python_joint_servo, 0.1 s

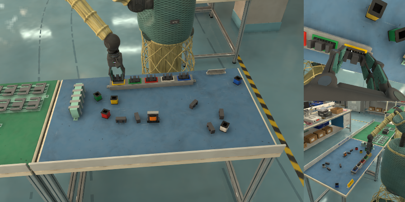R joints 160 55 -4 136 -83 -49 53, 475 -405 84, 0 -1 -100, -9 -100 1, 54. Torso joints 614. Base. Camera 1687 -350 1027, -71 8 -70, 15 99 -4
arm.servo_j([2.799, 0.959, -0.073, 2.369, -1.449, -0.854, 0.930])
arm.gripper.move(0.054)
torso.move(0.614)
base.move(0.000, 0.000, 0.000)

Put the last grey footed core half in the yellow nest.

arm.servo_j([2.780, 0.969, -0.067, 2.369, -1.472, -0.851, 0.945])
arm.gripper.move(0.045)
